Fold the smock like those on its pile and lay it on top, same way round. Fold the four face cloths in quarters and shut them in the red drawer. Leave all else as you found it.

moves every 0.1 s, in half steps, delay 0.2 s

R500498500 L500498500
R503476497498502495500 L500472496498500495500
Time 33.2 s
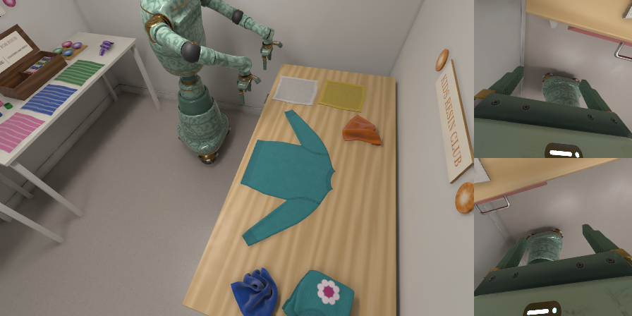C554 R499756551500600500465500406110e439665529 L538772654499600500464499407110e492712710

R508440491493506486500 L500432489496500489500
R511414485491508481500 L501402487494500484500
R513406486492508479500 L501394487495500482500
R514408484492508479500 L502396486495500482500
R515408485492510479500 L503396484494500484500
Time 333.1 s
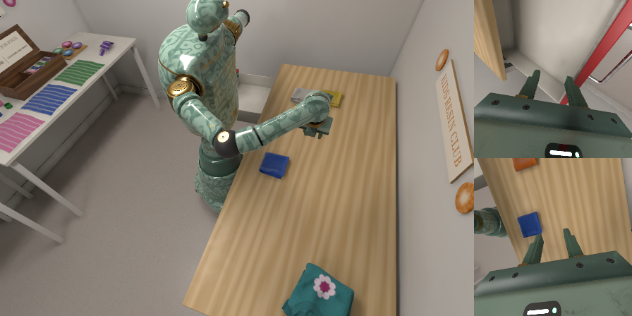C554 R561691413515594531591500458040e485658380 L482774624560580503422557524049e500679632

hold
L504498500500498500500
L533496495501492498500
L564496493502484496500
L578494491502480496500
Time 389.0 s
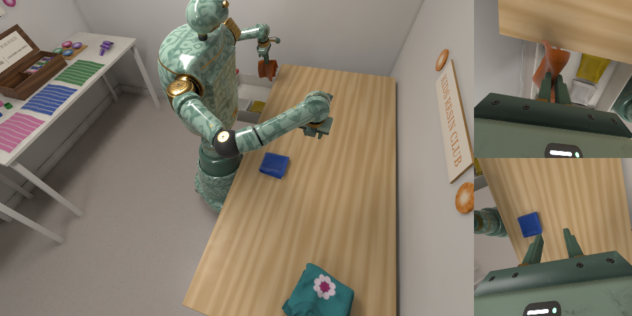C554 R561691413515594531591500458040e485658381 L534746620516599507465512407009e454700619

hold
hold
hold
hold
hold
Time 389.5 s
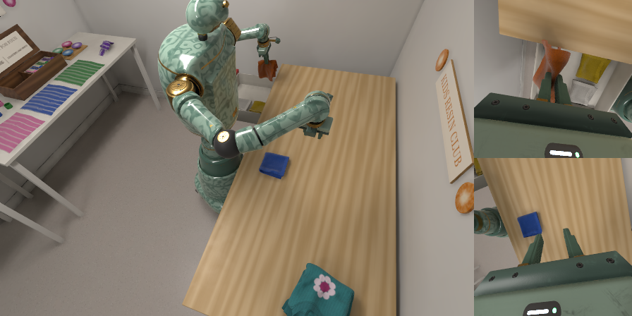C554 R561691413515594531591500458040e485658381 L534746620516599507465512407009e454700619

hold
L492512508
L485524515
L481528518498498499500
L484528517
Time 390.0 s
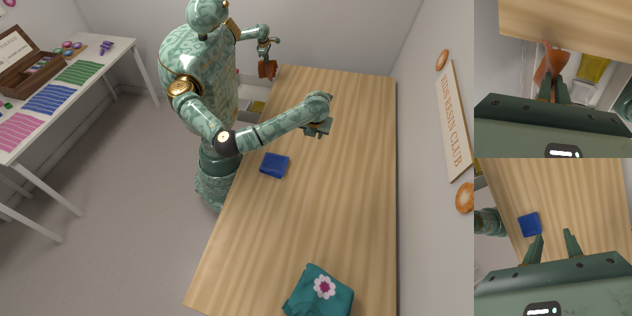C554 R561691413515594531591500458040e485658381 L534747621515599507465512407009e454700618

L490540513
L499552508
L503556508e505536474
L501558507503498499500
L501558507
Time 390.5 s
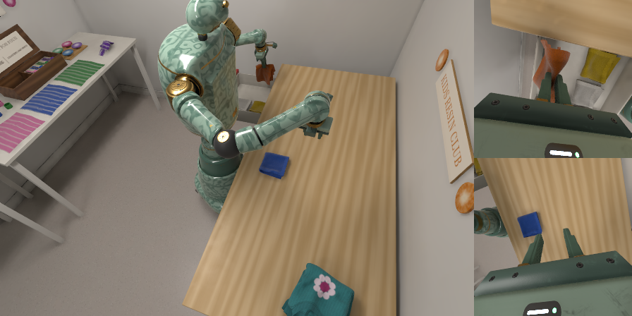C554 R561691413515594531591500458040e485658381 L531757625515599506465512407009e451706613

L502554510
L508542521503500499500
L514532532505500498500
L518526538508500497500
L519524537508498497500
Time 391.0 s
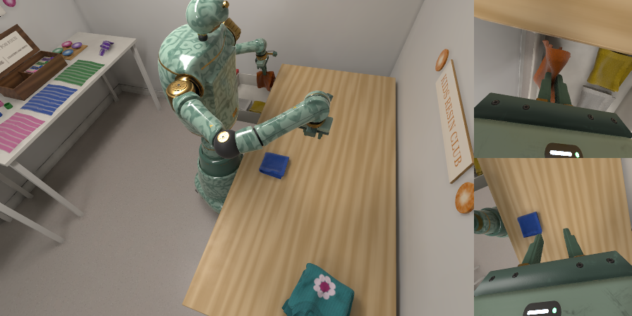C554 R561691413515594531591500458040e485658380 L532772628516598508466513407009e453713608

L514528519511498496500
L505532498513500495500e498524471
L499528482511500494500e489524465
L495520476509500495500
L493518475508500497500
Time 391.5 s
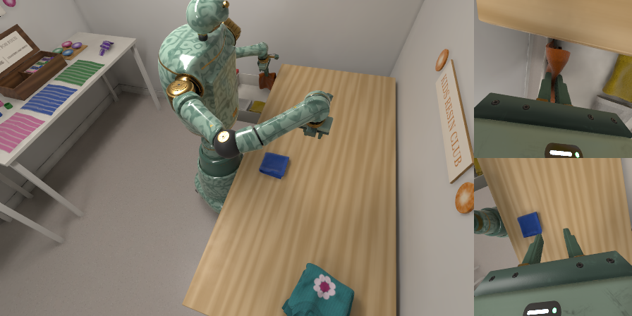C554 R561691413515594531591500458040e485658380 L535780634518597515466521408009e457717605

L495518476508500497500
L495518476508498497500
L494518473508500497500
L494520473509500495500
L494522473511500496500
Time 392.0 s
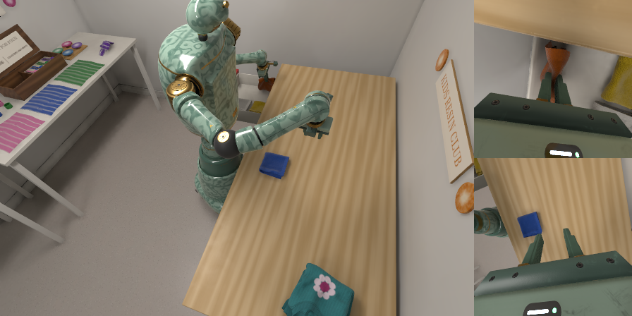C554 R561691413515594531591500458040e485658380 L534785627521595522467528410009e454721598

L494522473511500496500
L493522471511500496500
L493522471511500496500
L493522471511500496500
L494524473509500495500
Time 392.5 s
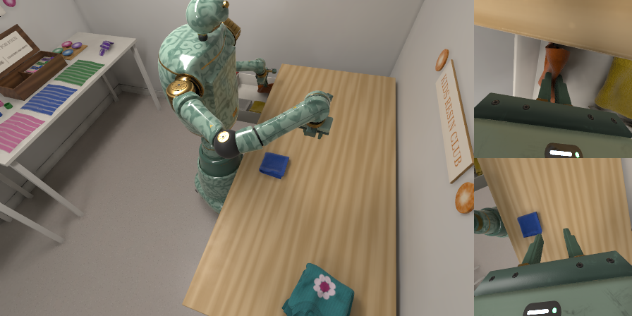C554 R561691413515594531591500458040e485658380 L532791620524593530468536413008e451724590

L493524475508500497500
L494524478508500497500
L494524478508500497500
L494524478508500497500
L493524477506500496500
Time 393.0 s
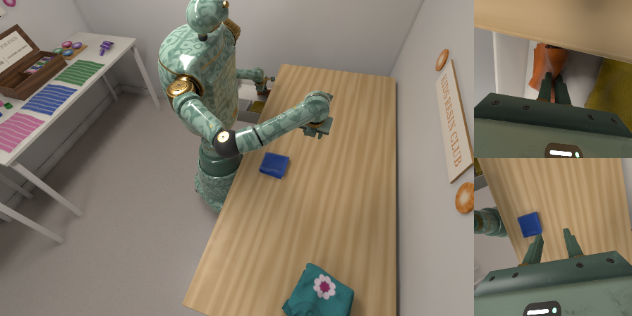C554 R561691413515594531591500458040e485658380 L531798613526589536469544416008e449726582

L493526477506500496500
L494524478508500497500
L497514486
hold
hold
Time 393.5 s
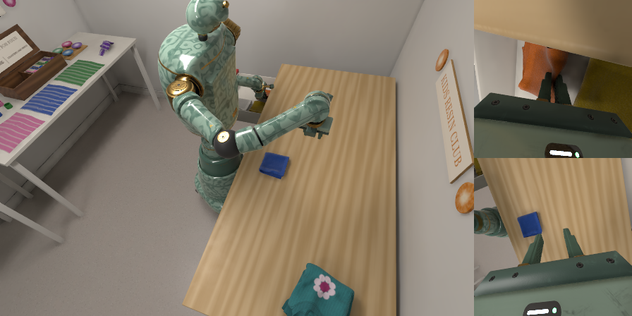C554 R561691413515594531591500458040e485658381 L529805607528586541470549418008e448728575

hold
hold
hold
L499498502
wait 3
L498502499500500500511
L498504495500500500517
L495498491
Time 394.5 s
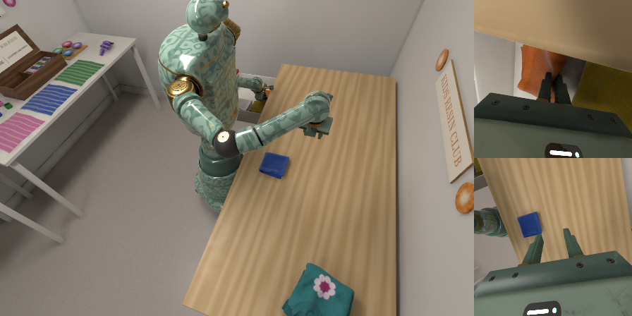C554 R561691413515594531591500458040e485658381 L529805606529586542470550419008e448728575

L493488486500500500505
L489478484
L490472483
L489472484
L489472484
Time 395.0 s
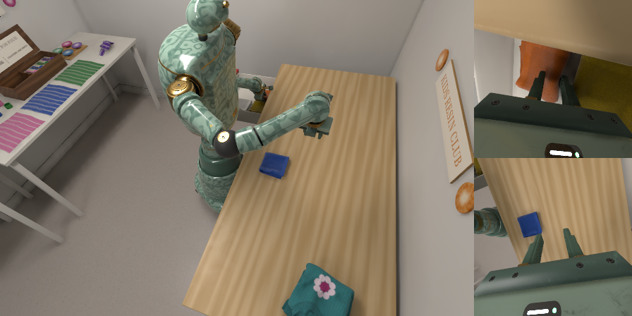C554 R561691413515594531591500458040e485658380 L528803604528586542470549418030e446728573

L489472484
L489474484
L495484491
L498494499
hold
